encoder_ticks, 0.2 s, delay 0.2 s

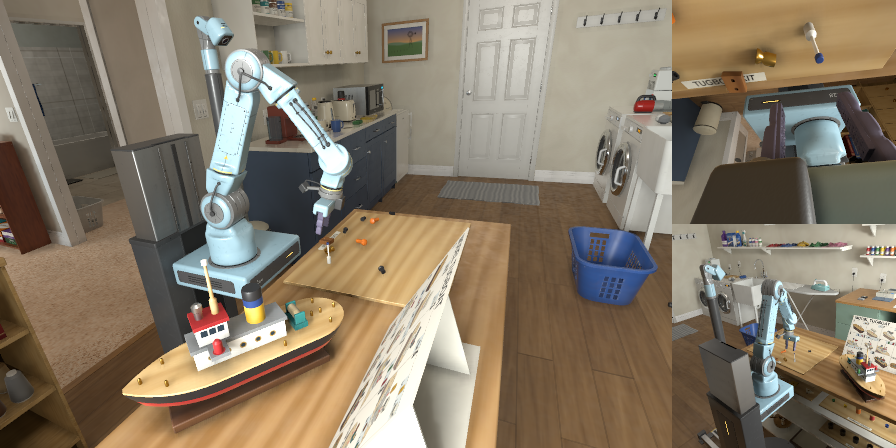R joints -6 16 11 131 -15 55 -4, 358 85 962, -24 -3 -97, 11 -99 0, 49. Torso joints 506. Base. Camera 840 -836 1390, -40 83 -39, 91 41 -6
1985,2225,2169,3541,1874,2672,1999,49,506,0,0,2048

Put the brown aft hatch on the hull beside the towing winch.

1884,2289,2216,3562,1962,2546,2256,49,506,0,0,2048
